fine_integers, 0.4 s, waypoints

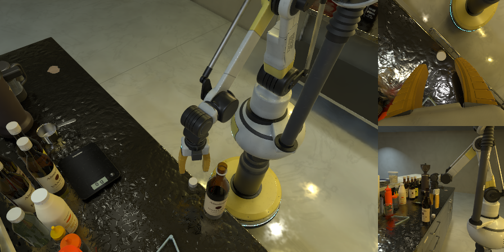R 336 335 108, 0 0 -100, -98 -17 0, 64. Camera 340 860 958, 2 -65 -76, -100 -6 2
33599,33509,10806,-24053,20179,-22,6428

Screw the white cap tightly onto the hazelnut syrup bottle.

33598,33536,5959,-26520,16934,-7,6401
